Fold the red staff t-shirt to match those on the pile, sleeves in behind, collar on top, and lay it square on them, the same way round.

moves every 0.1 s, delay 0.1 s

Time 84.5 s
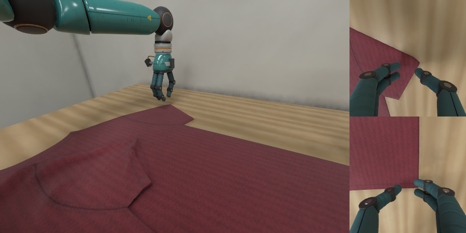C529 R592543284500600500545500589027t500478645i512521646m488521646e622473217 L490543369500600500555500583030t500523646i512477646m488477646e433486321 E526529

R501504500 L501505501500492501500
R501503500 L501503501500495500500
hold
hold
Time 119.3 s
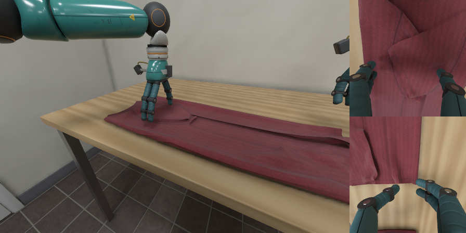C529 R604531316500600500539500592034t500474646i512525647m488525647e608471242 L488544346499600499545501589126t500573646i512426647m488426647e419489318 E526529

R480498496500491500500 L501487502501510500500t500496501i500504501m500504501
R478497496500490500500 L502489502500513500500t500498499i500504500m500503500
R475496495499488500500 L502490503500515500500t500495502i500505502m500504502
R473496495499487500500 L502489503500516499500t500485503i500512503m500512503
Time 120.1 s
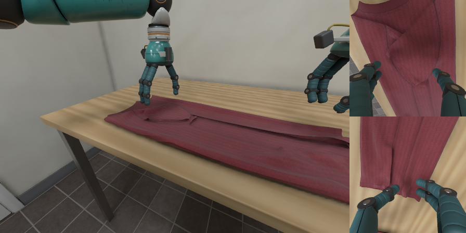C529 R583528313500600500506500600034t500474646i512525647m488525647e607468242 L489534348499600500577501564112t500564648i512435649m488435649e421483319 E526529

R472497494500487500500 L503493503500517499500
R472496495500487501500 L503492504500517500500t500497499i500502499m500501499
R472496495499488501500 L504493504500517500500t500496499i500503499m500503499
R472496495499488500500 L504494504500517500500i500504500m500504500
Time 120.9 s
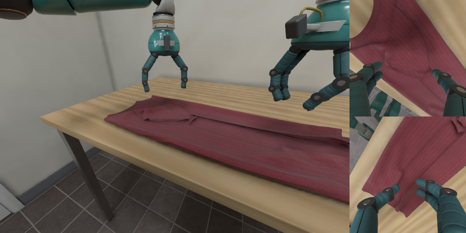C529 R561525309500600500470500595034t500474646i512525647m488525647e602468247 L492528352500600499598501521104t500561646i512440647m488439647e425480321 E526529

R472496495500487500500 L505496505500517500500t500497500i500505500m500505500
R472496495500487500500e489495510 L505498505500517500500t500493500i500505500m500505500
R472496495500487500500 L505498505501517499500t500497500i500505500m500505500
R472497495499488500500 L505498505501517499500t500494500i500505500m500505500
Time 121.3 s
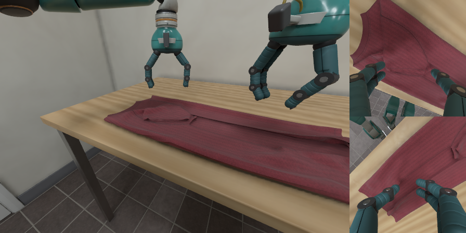C529 R547523307500600501450500587034t500474646i512525647m488525647e597466252 L494527354499600499600501493092t500556646i512447647m488446647e429479322 E526529

R474496495499488501500 L505498505500516500500t500498500i500505500m500505500
R476497496500489501500 L505499505500514500500t500494500i500505500m500505500
R479497496500490500500 L505499504500512500500t500498500i500504500m500505500
R482497496500492500500 L503500504500511500500t500494500i500505500m500505500
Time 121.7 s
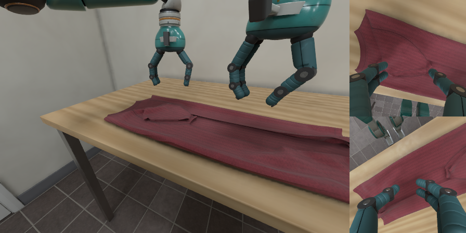C529 R537522305500600500437500578034t500474646i512525647m488525647e593466255 L496526356499600500596500473084t500552646i512451647m488451647e431478322 E526529

R485498497500493500500 L503500503500510500500t500498500m500505500
R487498498500494500500 L503500502500508499500t500497500i500505500m500505500
R490498498500496500500 L502500502500505499500t500497500i500504500m500504500
R493499499500497500500 L501500502500504500500t500496500
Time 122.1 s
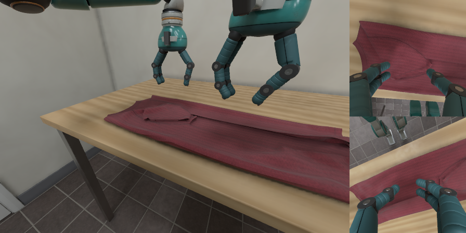C529 R530521304500600500429500571034t500474646i512525647m488525647e589466258 L498526357500600499591500459075t500549646i512456647m488456647e433478322 E526529

Lt500496500
L501500500t500496500
Lt500498500i500502500m500502500
Lt500493500i500506500m500507500
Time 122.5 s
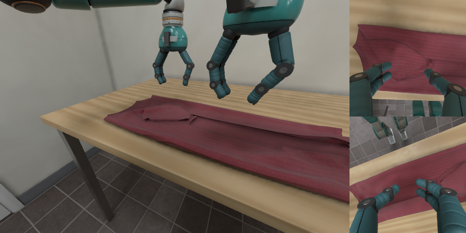C529 R529520304500600500427500569034t500474646i512525647m488525647e588465259 L498526358499600499590500455068t500544646i512459647m488458647e434478322 E526529

Lt500499500i500501500m500501500
Li500499500m500499500 B501503500
B504509500
B507515500
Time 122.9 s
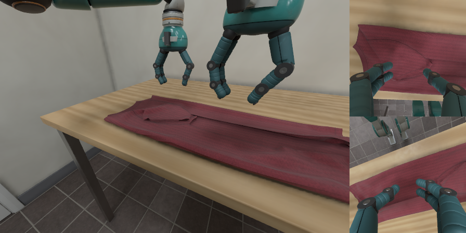C528 R529520304500600500427500569034t500474646i512525647m488525647e588466259 L498526358499600500590500456064t500542646i512461647m488461647e434478322 E526529

B510521500
B512527500
B514531501
B515533501
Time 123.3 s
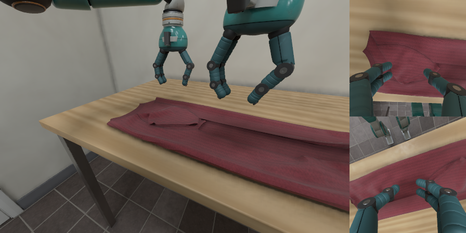C528 R529520304500600500427500569034t500474646i512525647m488525647e589466257 L498526358499600500590500456065t500542646i512460647m488459647e435478321 E526529

B516534500
B517535500
B516535500
B515534501
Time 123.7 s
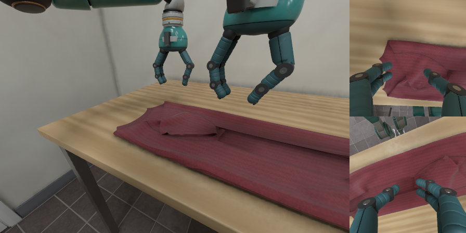C529 R529520304500600500427500569034t500474646i512525647m488525647e589465257 L498526358499600500590500456065t500542646i512460647m488459647e435478321 E526529

B514531501
B512526500
B510521500
B507516500
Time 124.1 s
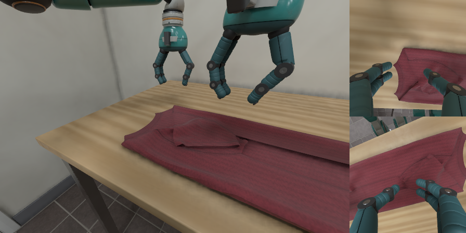C529 R529520304500600500427500569034t500474646i512525647m488525647e588465259 L498526358500600499590500456065t500542646i512460647m488459647e434478322 E526529

B505510500
hold
hold
hold
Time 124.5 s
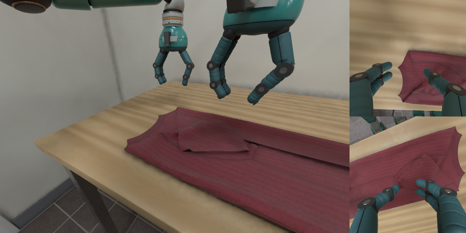C529 R529520304500600500427500569034t500474646i512525647m488525647e588465259 L498526358500600499590500456065t500542646i512460647m488459647e434478322 E526529

hold
hold
hold
hold
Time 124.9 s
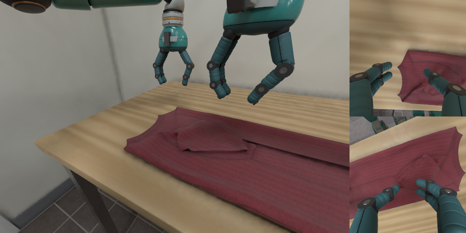C529 R529520304500600500427500569034t500474646i512525647m488525647e588465259 L498526358499600499590500456065t500542646i512460647m488459647e434478322 E526529

R500500500 Lt500499500i500501500m500501500
R496500500 L500501500t500497500i500502500m500502500
R491500501500499500500 L501502500t500492500i500506500m500506500
R485500502500498500500 L501504500t500497500i500502500m500502500
R481501503500497500500 L502505500t500489498i500509499m500509499
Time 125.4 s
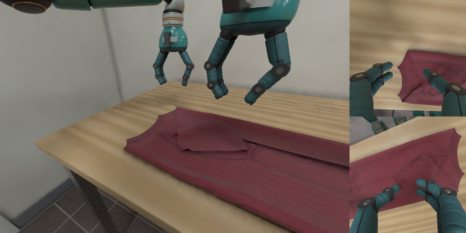C529 R527520304500600500427500568034t500474646i512525647m488525647e587466260 L498526358499600499590500456061t500539646i512461647m488461647e434478322 E526529

R475503503500496500500 L502507500t500499500i500502500m500502500
R471504503500496500500 L502507500t500493499i500505499m500505499
R469505503500496500500 L502508500t500501501i500500501m500501501
R468506503501495500500 L503509499t500499500i500502500m500503500
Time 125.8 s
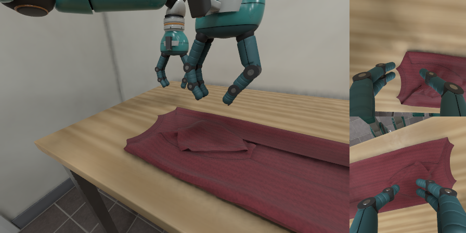C529 R515522305500600499423501564034t500474646i512525647m488525647e575467265 L499529358499600499590500456048t500532645i512467646m488467646e435480322 E526529

R469508503501495500500 L503509499t500497500i500503500m500503500
R470509503500495500500 L504509500t500498500i500503500m500503500
R471509502500495500500 L503509500t500495500i500504500m500504500
R472510502500495500500 L503509499t500488497i500509498m500509498
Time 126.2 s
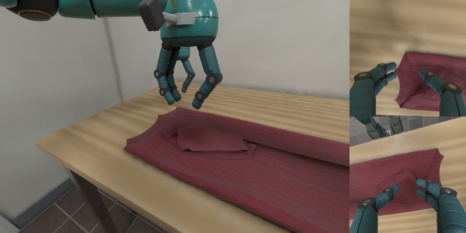C529 R502525307500600500419501558034t500474646i512525647m488525647e564469269 L501533358499600499590500456044t500530645i512469646m488470646e436482322 E526529

R474511502500495500500e476503504 L503508500t500498500i500502500m500502500
R474512502501495501500e477503503 L503508500t500492498i500507499m500507499
R475513502501496501500 L503508500t500503502i500500501m500500501
R476514501500496500500 L503509499t500497500i500503500m500502500
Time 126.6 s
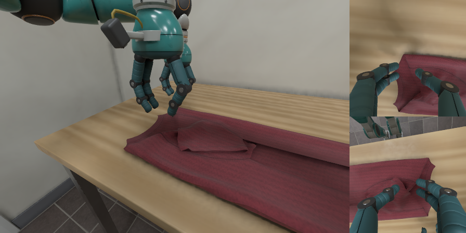C529 R492529308500600500415500553034t500474646i512525647m488525647e556470270 L502536358499600499590500456033t500524644i512474646m488474646e437483322 E526529

R478516500500496500500 L503509499t500504502i500499501m500499501
R480517500500496500500 L503508500
R484517501500497500500 L503506500501500499500t500503501
R487515500501497500500 L502505500
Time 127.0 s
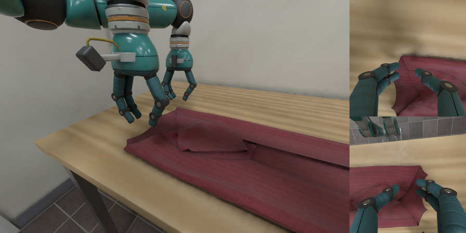C529 R482536308500600500412501548034t500474646i512525647m488525647e546474270 L503540357499600500590500456033t500525645i512475646m488475646e438485321 E526529

R491512500 L501504500
R494508500500499501500 L501503500
hold
R499501500
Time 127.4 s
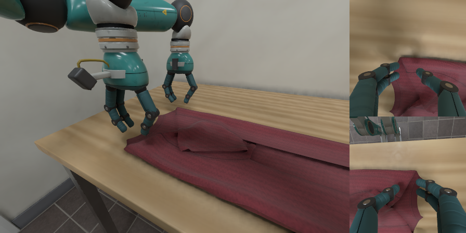C529 R478541308500600500411500545034t500474646i512525647m488525647e541477270 L504542357500600500590500455034t500526646i512475647m488475647e438486321 E526529

hold
hold
R500502500500500499500 L500502500
R501505500 L500505500499500500500
R501508499500500499500 L500508500499500499500
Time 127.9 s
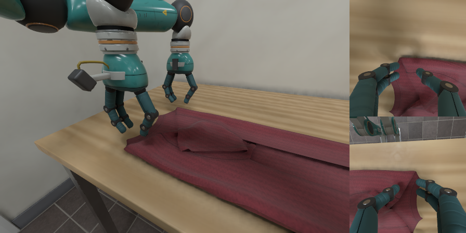C529 R478542308500600500411500545034t500474646i512525647m488525647e541477270 L504542358500600500590500455034t500526646i512475647m488475647e438486321 E526529

R501511499499500498500 L500510500499500498500
R500512499 L500511500
R500512499499500498500 L499512500499500499500
R501511500 L500512500499500498500
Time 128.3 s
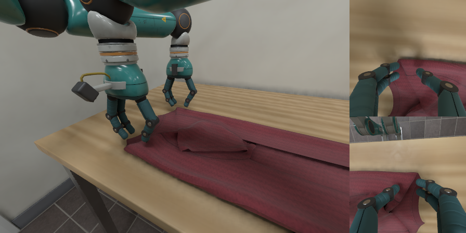C529 R478546308502600499411503545034t500474646i512525647m488525647e540479269 L504546357502600499589498455034t500526646i512475647m488475647e438488321 E526529

R501511500500500498500 L500511500
R500509499 L500508500
R500507499500499499500 L500506500500500499500
hold
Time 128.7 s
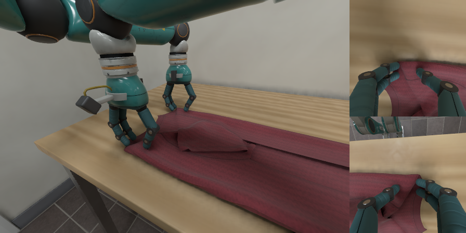C529 R478551307505600498411505545034t500474646i512525647m488525647e538482269 L504550357504600498589496455034t500526646i512475647m488475647e438490320 E526529

L500501500
hold
hold
R500501500 L500501500
R500502500 L500502500
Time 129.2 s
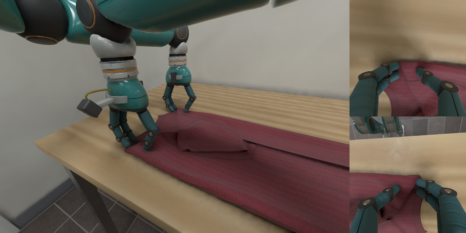C529 R478552307505600498410505544034t500474646i512525647m488525647e537482269 L504551358505600498589495455034t500526646i512475647m488475647e438491320 E526529

R500503500 L500503500
R500503500 L500504500
R500503500 L500504500
R500503500
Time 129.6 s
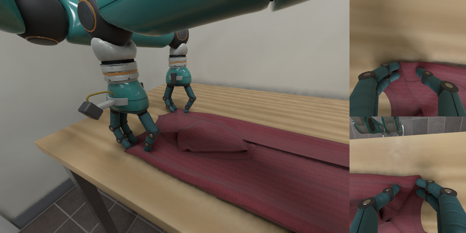C529 R478553307505600498411505544034t500474646i512525647m488525647e537483269 L504552358505600498589495455034t500526646i512475646m488475646e438491320 E526529

R500504500 Lm500499500
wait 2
Lm500499501
Rt500499499
Lt500500499
Ri500502501
Lm500498501
hold
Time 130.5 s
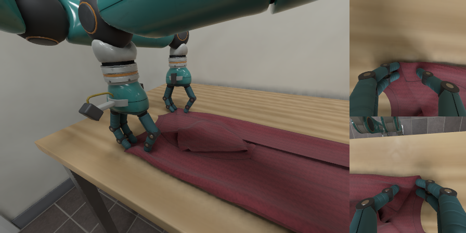C528 R478553308505600499411505544034t500473645i512524646m488525646e537483269 L504552358504600498589495455034t500526645i512475646m488475646e438491320 E526529

Ri500501500 Li500499501
Rt500503500i500498500m500497500 Lt500500501
Rt500506499i500495499m500495499
Rt500507499i500494499m500494499
Rm500495499 Lt500499500i500501500m500500501
R502502500t500507498i500494499m500494499 L501503499t500496499i500504499m500503500
R502502499 Lt500489497i500509498m500508498
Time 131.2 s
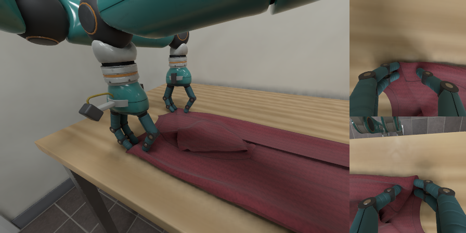C528 R478554308505600498410505544024t500479644i512519645m488519645e537483269 L504552358504600498589495455033t500526645i512475647m488475647e438491320 E526529

R503503499t500508498i500494499m500494499 L502503498t500481493i500515495m500515495
R503502499i500495499m500494499 L502503498t500475489i500519493m500520493
R503502499t500508497i500493498m500492498 L502502499t500478490i500518494m500518494
R503503499t500507498i500493498 L502502499t500487495i500512497m500511497
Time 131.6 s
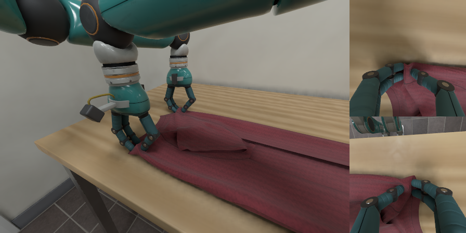C529 R479554307505600498410505544013t500485642i512515644m488515644e538483269 L505552357505600498589495455006t500511640i512487643m488488643e438491320 E526529

R503502499t500509497i500492498m500492498 L502502499t500493498i500509498m500506499
R503502499 L503503499t500495500i500507499m500504500
R503503499t500511496i500491497m500490497 L503503499
R503503499i500491497m500491497 L503503499i500508498m500505499
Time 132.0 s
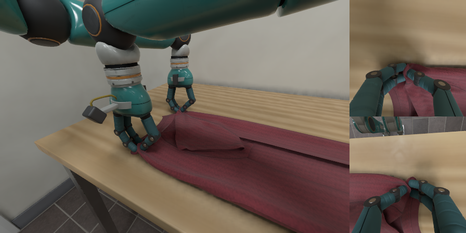C529 R480554307505600498410505544001t500491641i512510643m488509643e539484269 L506553357505600498589495455000t500506640i512490644m488492643e439491320 E526529

R503503499t500517491i500484493m500484493 L503503498t500486493i500516494m500513495
R504503498t500519490i500483493m500483493 L503503498t500482489i500519491m500517492
R504503498m500483492 L503503498t500481489i500520491
R504503499i500483492m500482492 L504503498
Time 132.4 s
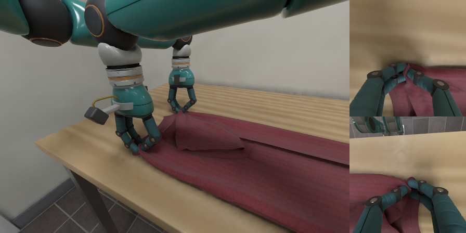C528 R481554306505600499410505544000t500493641i512508643m488508644e541484269 L507553356505600498589495455000t500505641i512491644m488493643e440491320 E526529

R503503499t500519489
Ri500482492 Lm500516492
hold
hold
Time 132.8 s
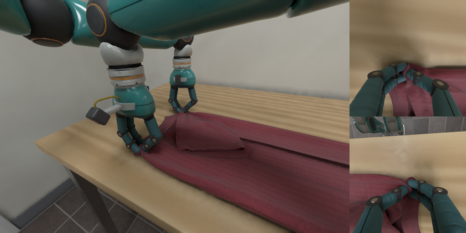C528 R482554306505600499410505544000t500493641i512507644m488508644e542484269 L507553356505600498589495455000t500505641i512491645m488493643e440492320 E526529

Lt500481489
R502503500m500482491
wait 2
Li500520490m500517492
hold
R501501500 L501501500
R502498500 L502498499
R502494499 L502494499
R502490499t500520488i500482491m500482491 L502490499
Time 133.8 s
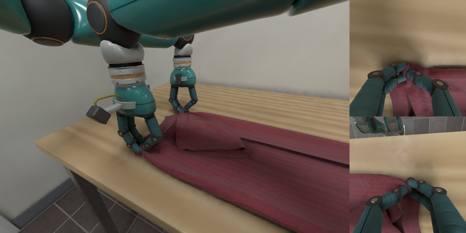C529 R482553306505600498410505544000t500493641i512507644m488507644e542483269 L508552356505600498589495455000t500505641i512491645m488493644e440491320 E526529

R502486499 L502486499
R503483498 L503484499t500481488
R504480498 L504481499500501501500
R504479497500501501500 L505479498
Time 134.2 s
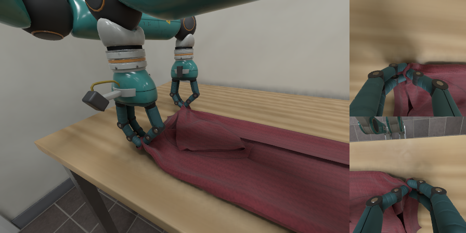C529 R483547305505600499410505544000t500493641i512507644m488507644e544481270 L509546355504600498589495455000t500505641i512491645m488493644e440489321 E526529

R505477497 L506477497500500501500
R506476496500500501500 L506475496
R506475496500500502500 L507475496501500502500
R507475496500500502500m500482491 L507476497
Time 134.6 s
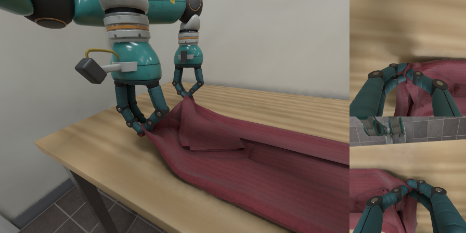C529 R485537303503600499411503545000t500493641i512507644m488507644e549476270 L511535354503600498589497455000t500505641i512492645m488494644e442484322 E526529

R508476496500500502500 L508477496500500502500
R508477496501500502500e515486500 L508477496501500503500
R507478495501500503500e515486499 L509478495501500503500
R508478495501500503500 L509479495501501503500
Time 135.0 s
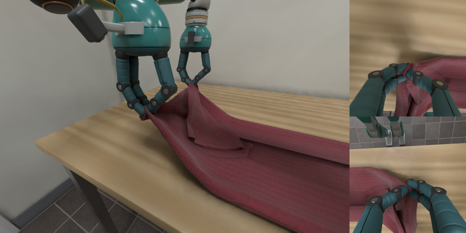C529 R489526302500600501411500545000t500493641i512506644m488507644e555470270 L514525352499600500589501455000t500505641i512492645m488494644e446478322 E526529

R509478495501500503500 L509479495501501503500
R509480494501500503500 L509481495502500504500
R509481494501500504500 L510481495502500504500e514481499
R509481494501500504500 L510481494502500504500e515479498
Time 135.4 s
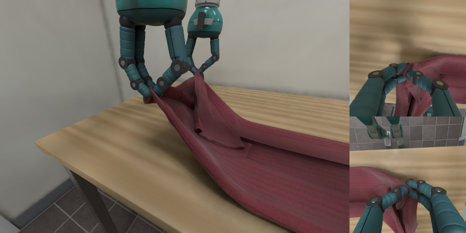C529 R493516299494600503411494544000t500493641i512506644m488507644e564465268 L519515349494600503589507455000t500505641i512492645m488494644e454470322 E526529

R510482494501501504500 L510482494502500504500e515480497
R510483494502501504500 L511483494502500504500e517479496
R511485494502500505500 L511485494502500505500e518479495
R511485494502500505500 L511485494502501505500e518479494
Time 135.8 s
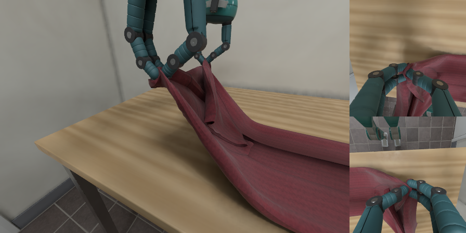C529 R497508297488599506412486545000t500493641i512506644m488507644e572463266 L523508347487599506589514456000t500505641i512492645m488494644e461461320 E526529

R510487494501500505500 L511487494502501505500e518480493
R509488494501500505500 L511488494503500505500e518481492
R509490495502500505500 L509490494503500504500e517485493
R508492495502500504500 L508492495502500504500e515488492
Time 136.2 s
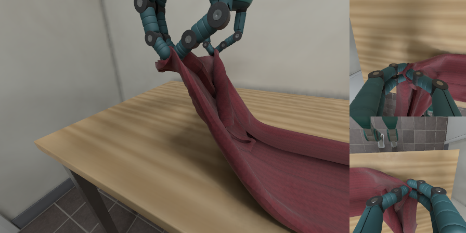C529 R501503294481598509413479544000t500493641i512506644m488507644e580463263 L527502344480598510587522456000t500505641i512492645m488494644e468453317 E526529

R506494496501500503500 L507494496501500504500e514490492
R505496497501500503500 L505496497501500503500e511493494
R504497497501500503500 L504498498501500502500e508496496
R503496498 L503497499501500501500
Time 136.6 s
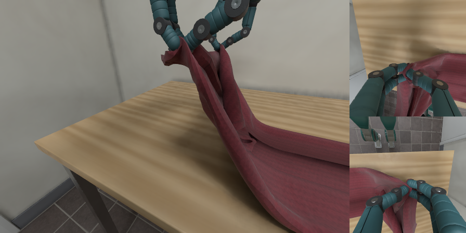C529 R503501293477597511414474544000t500493641i512506644m488507644e583464261 L529500343476597511586526456000t500505641i512492645m488494644e472451314 E526529

hold
hold
hold
hold
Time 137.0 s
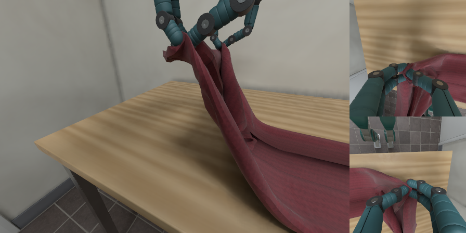C529 R504500292476596511414473544000t500493641i512506644m488507644e585464260 L530500343476596512586527457000t500505641i512492645m488494644e473450314 E526529

hold
hold
hold
hold
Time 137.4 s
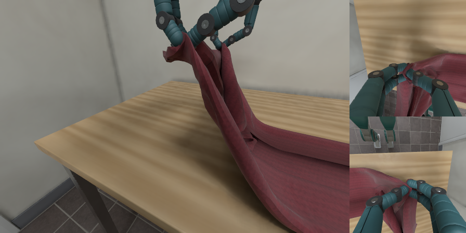C529 R504500292476596511414473544000t500493641i512506644m488507644e585464260 L530500343476596512586527457000t500505641i512492645m488494644e473450314 E526529

hold
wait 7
B500499500
B500495500
B500490500
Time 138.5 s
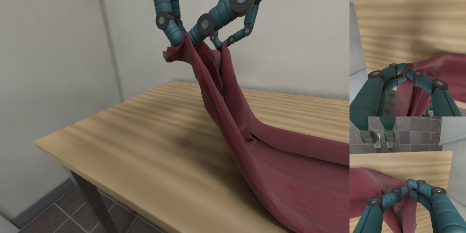C529 R504500292476596511414474544000t500493641i512506644m488507644e585464260 L530500343476596512586527457000t500505641i512492645m488494644e473450314 E526529

L502500499500500501500 B500485500
L502500499 B500481500
B500476500
B500472500
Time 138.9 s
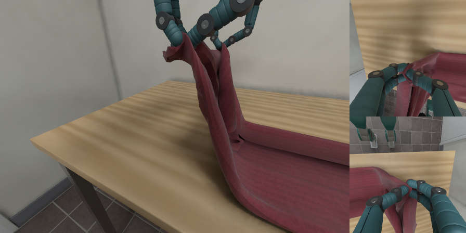C529 R504500292476596511414474544000t500493641i512506644m488507644e584464261 L530500343475596511586527457000t500505641i512492645m488494644e473450314 E526529

B500469499
B500467499
B500465500
B500463500
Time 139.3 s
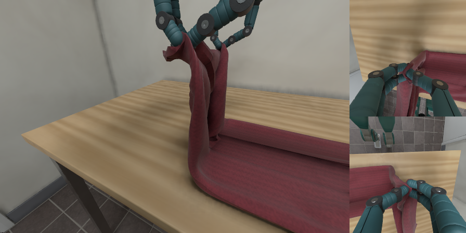C529 R504500292476596511414473544000t500493641i512506644m488507644e583464261 L530500343475596511586527457000t500505641i512492645m488494644e472450314 E526529

B500463500
B500463500
B500463500
B500465499
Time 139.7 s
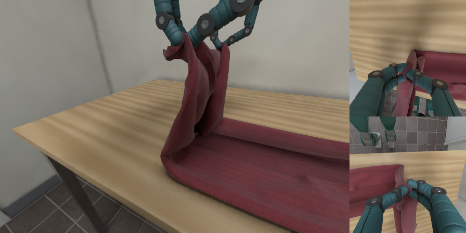C529 R504500292476596511414473544000t500494641i512506644m488507644e583464261 L530500343475596511586527457000t500505641i512492645m488494644e472450314 E526529

B500467499
B500470500
B500473500
B500477500
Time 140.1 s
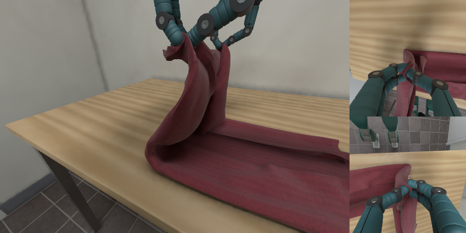C529 R504500292476596511414473544000t500494641i512506644m488507644e583464261 L530500343475596512586528457000t500505641i512492645m488494644e472450314 E526529

B500482500
B500486500
B500491500
hold
